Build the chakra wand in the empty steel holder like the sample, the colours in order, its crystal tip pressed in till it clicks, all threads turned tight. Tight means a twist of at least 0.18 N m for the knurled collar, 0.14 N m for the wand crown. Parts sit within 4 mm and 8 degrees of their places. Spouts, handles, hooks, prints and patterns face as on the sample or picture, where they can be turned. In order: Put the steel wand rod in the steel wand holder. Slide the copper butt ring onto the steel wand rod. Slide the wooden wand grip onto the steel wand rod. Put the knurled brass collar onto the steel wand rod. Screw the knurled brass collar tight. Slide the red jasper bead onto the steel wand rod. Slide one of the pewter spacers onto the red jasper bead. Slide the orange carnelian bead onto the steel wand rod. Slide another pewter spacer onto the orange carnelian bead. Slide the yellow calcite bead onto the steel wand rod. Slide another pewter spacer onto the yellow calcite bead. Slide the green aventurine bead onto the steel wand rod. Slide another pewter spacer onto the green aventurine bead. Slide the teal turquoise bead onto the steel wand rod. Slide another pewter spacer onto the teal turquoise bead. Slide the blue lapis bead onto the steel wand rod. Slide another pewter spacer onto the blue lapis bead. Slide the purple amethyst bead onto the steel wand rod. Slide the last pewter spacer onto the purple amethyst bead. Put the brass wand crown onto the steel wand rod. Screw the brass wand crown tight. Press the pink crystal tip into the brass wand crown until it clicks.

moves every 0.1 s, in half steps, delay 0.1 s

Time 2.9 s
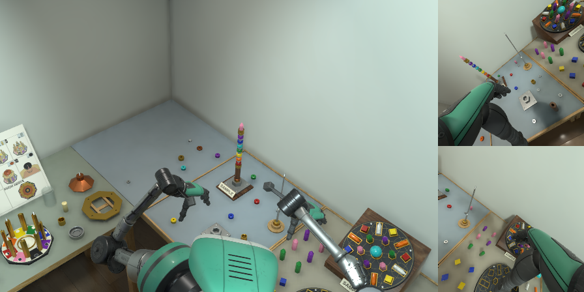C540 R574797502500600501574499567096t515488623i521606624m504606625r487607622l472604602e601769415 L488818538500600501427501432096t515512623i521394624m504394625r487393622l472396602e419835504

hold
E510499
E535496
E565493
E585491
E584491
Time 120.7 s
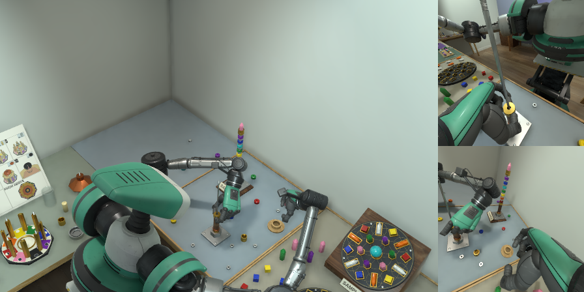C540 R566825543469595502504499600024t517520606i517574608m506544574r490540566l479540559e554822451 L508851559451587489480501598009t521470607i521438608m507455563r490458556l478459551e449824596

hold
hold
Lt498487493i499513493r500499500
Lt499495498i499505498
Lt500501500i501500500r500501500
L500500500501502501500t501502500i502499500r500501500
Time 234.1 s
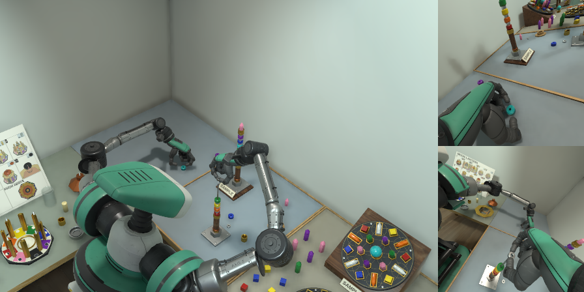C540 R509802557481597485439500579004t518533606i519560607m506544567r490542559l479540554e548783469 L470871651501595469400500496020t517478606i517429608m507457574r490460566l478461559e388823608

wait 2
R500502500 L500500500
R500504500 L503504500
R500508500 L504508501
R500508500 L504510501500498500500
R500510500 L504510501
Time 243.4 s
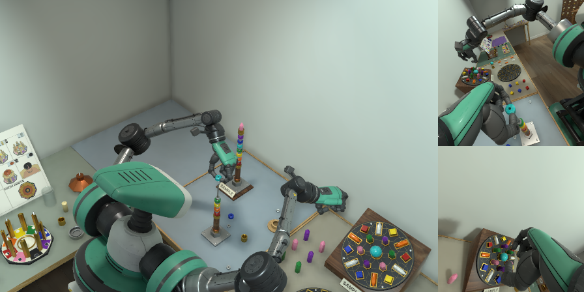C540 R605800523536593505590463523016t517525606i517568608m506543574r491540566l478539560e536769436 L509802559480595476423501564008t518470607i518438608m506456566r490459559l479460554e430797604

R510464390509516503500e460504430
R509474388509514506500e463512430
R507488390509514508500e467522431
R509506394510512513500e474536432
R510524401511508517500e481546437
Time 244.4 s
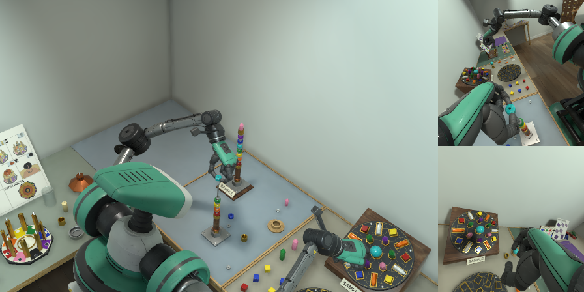C540 R609808476513597522598485508016t517525606i517568608m506543574r491540566l478539560e525791401 L509802559480595476423501564008t518470607i518438608m506456566r490459559l479460554e430797604

R489564514507480518500e521564493
R485558530507476515500e524558501
R481552543507474515500e527556507
R478542551507472513500e528546514
R475536557504472510500e530540518
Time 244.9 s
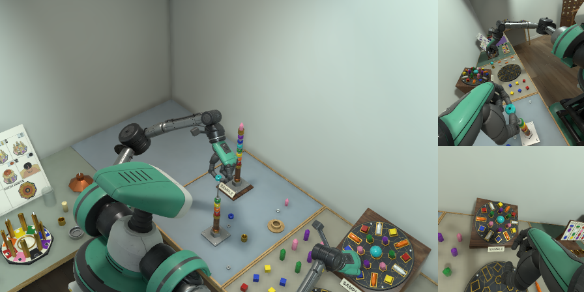C540 R604823485494595529596497529016t517525606i517568608m506543574r491540566l478539560e531805402 L509802559480595476423501564008t518470607i518438608m506456566r490459559l479460554e430797604

R472530560504472507500e530536521
R471520561503472503500e529526522
R471516558500472503500
R474510555500474503500
R474508550501476501500
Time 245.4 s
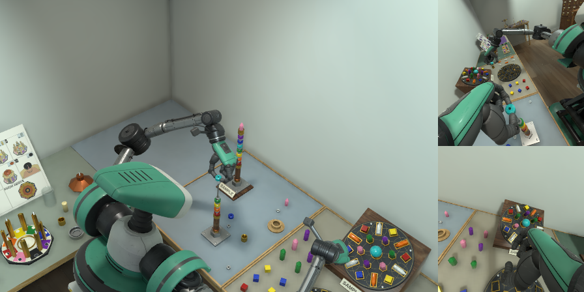C540 R596829501483595528586501552016t517525606i517568608m506543574r491540566l478539560e538812408 L509802559480595476423500564008t518470607i518438608m506456566r490459559l479460554e430797604

R474506544500478500500
R475502540499482499500e517504520
R479500536499484499500e513496518 Le499496501
R482498530500486497500e511496511
R485500521500488500500e510500510
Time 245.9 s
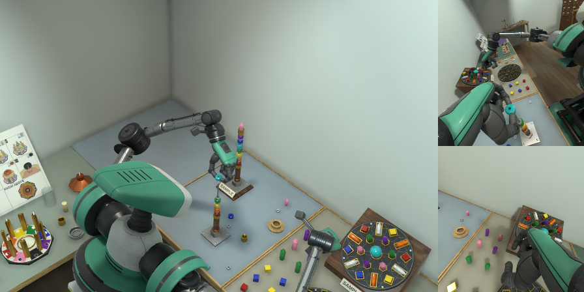C540 R590830510480595524576500565016t517525606i517568608m506543574r491540566l478539560e542813413 L509802559481595476423500564008t518470607i518438608m506456566r490459559l479460554e430797604

R489500517500492500500e507502510
R494498511499494499500e506498506
R494500506
R497498500
hold
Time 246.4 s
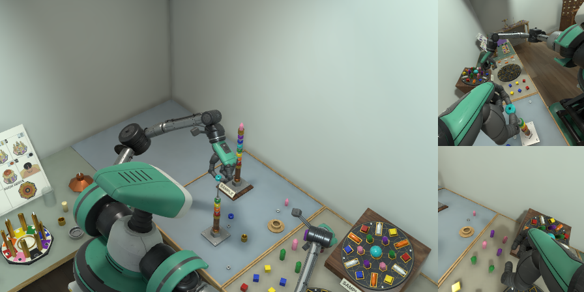C540 R589830513479595522573500569016t517525606i517568608m506543574r491540566l478539560e544813415 L509802559480595476423500564008t518470607i518438608m506456566r490459559l479460554e430797604

hold
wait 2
L499504499
L499508499
L499510499
L499510499
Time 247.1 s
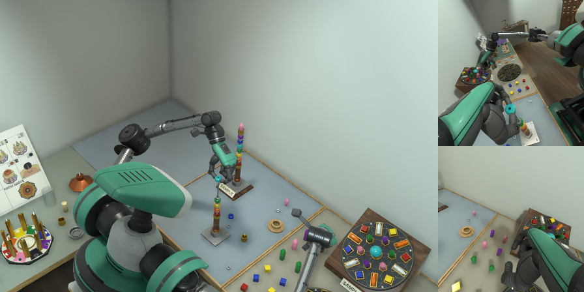C540 R589830513479595522573500569016t517525606i517568608m506543574r491540566l478539560e543813415 L509804559480595476423500564008t518470607i518438608m506456566r490459559l479460554e430798605

L499510499
L500510500
hold
hold
hold
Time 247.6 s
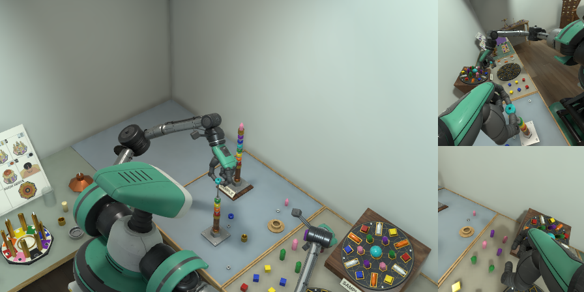C540 R589830513479595522573500569016t517525606i517568608m506543574r491540566l478539560e543813415 L509806559480595476423500564008t518470607i518438608m506456566r490459559l479460554e429799605

hold
R499494501 L499508499e493498501
R499488501 L499520499
R499480507500502500500 L497536500
R496478516500504500500 L499548501
R490480538499506499500 L500554500
R484490560499510499500 L500552500
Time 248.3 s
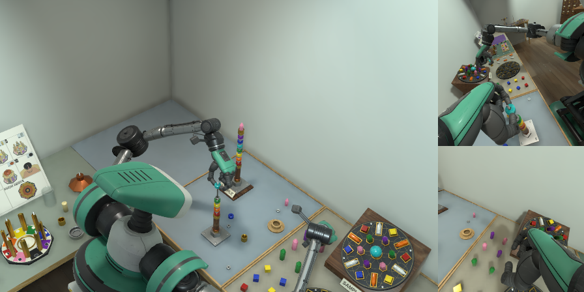C540 R588826515479595522574500567016t517525606i517568608m506543574r491540566l478539560e546813419 L509814559480595476423500564008t518470607i518438608m506456566r490459559l479460554e427803607

R477506581499514499500 L499544501
R471524589497516497500 L499534501e490510504
R467540591496518496500 L500520500
R467550588496520496500 L499508499i500503498
R470556585497522497500e520506568 Lt500499500i500501500
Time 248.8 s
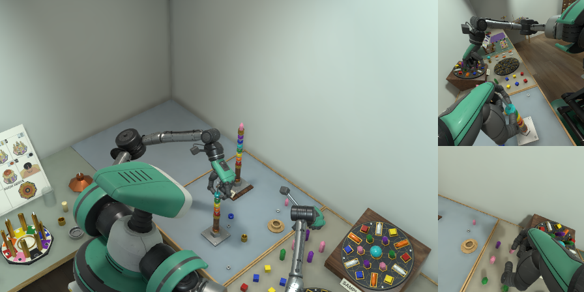C540 R582831537484596522583501556016t517525606i517568608m506543574r491540566l478539560e553814435 L509823559480595476423500564008t518470607i518438608m506456566r490459559l479460554e425806608

R473558582497522497500 Lt500501500i500499500
R477556584496522496500 L500498500t500502500i500499500
R480556586496522496500 Lt500503500i500498499
R482556589496522496500 L506500506t500503501i500498500
R482554589497522497500 L511500514t499505500i499494500m500500501r500500501l500500501
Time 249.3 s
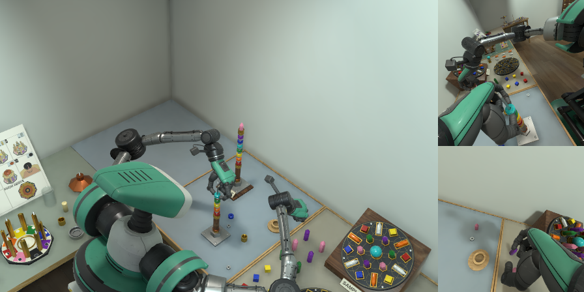C540 R576845557490597521591500541016t517525606i517568608m506543574r491540566l478539560e556817452 L509823559480595476423500564011t518472607i518436608m506456566r490459559l479460554e425806608

R485554589496520499500e490510602 L520502531501502499500i499494500m500501504r500500502l500501502
R487556588496518499500 L526506545t499502499m500500506r500500503l501502503
R488558586499514499500 L520518554501502499500m500500506r499500503l501502503
R488562581499510499500 L506530557503502497500t500499499i500501500m500500505r500501505l500500504
R489560568 L484550554504504496500t500496499i500504499m500500501r500501503l500499502e470520510
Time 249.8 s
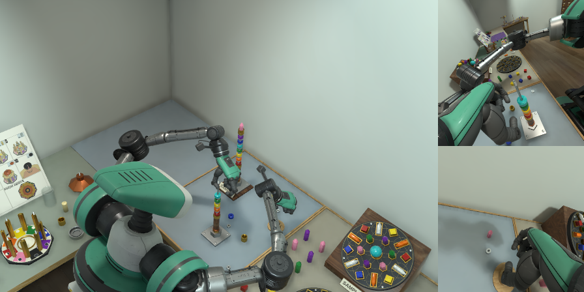C540 R572861583495598519597501524016t517525606i517568608m506543574r491540566l478539560e551822483 L513826569481595477424500565019t517477607i517430608m506456572r490459563l479462557e428809607

R492554554 L464568546506506497500t501498500i500502500m500500501r500501503l500499502e453526513
R496544533 L455582534506506497500t500497499i500502499r499500500l501500500e445534513
R499530516 L456588524504506496500t500501500i500499500r500500501l500500501e445538510
R500518503 L466594514504506496500t500501500e452538506
R500508500 L477594506504506496500e467534502
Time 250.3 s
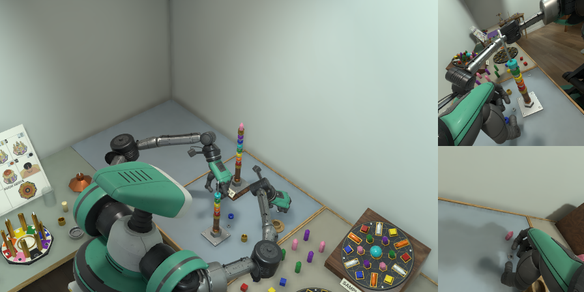C540 R571873593495598519597500523016t517525606i517568608m506543574r491540566l478539560e547826492 L504846579483597482428500569015t517474606i517432607m506456574r490460566l479461559e415817610

L497582494504504496500
L520566483503504497500
L549552470503504497500
L569544464503504497500
L566540467503502497500
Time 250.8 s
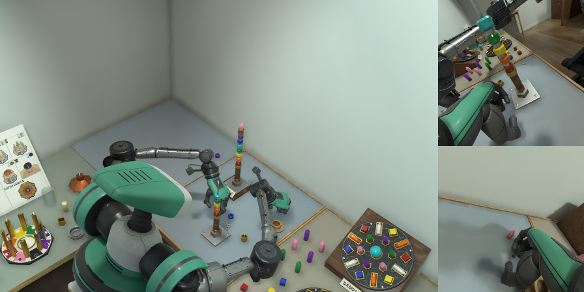C540 R571874593495598519597500523016t517525606i517568608m506543574r491540566l478539560e547826492 L508863577485598485430500572016t517475606i517431607m506456574r490460566l479461560e418823609

L548536474
L527530484501500499500e527506493
L513524493
L506516500
L501510499
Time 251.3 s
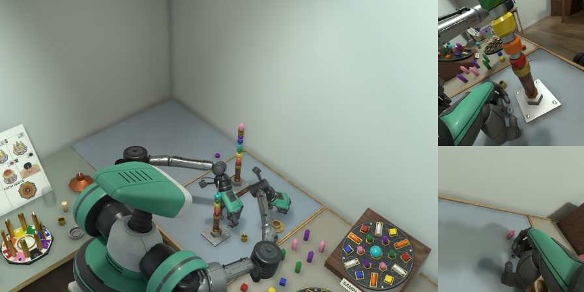C540 R571874593495598519597500523016t517525606i517568608m506543574r491540566l478539560e547826492 L519873572485598487431500573016t517475606i517431607m506456574r490460566l479461560e429827606

hold
hold
hold
hold
R500500500 L501502499
L504506499
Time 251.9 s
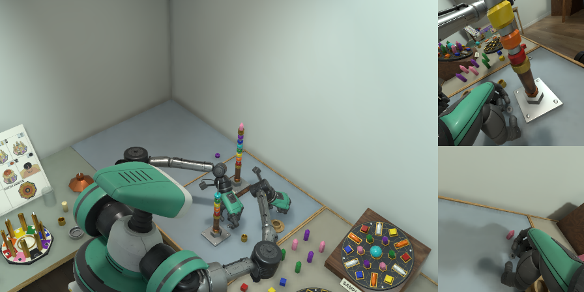C540 R571874593495598519597500523016t517525606i517568608m506543574r491540566l478539560e547826492 L519874571486598487431500573016t517475606i517431607m506456574r490460566l479461560e429827606

L507508499
L507508499
L507508499501500499500
L504508499t500497500i500502500
L504508499t500498500i500501500r500500499l500500499
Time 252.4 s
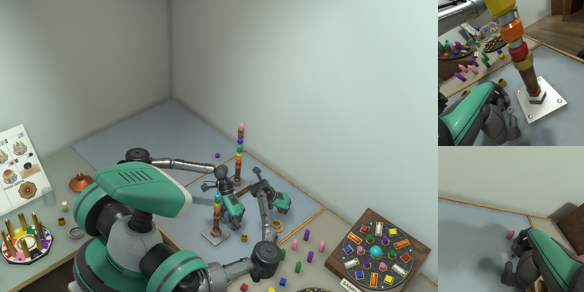C540 R571874593495598519597500523016t517525606i517568608m506543574r491540566l478539560e547826492 L521876571486598488432500573015t517475606i517432607m506456574r490460566l479461560e431828605

L501508499t500497499i500503499m500500497r500500497l500500497
L501508499t500501500i500500501m500500501r499500500l501500500
L499510499t500499499i500502499m500500499r500500499l501500500
L500498500t500498500i500502500m500500498r500499498l500499498
Lr500500497l500500497
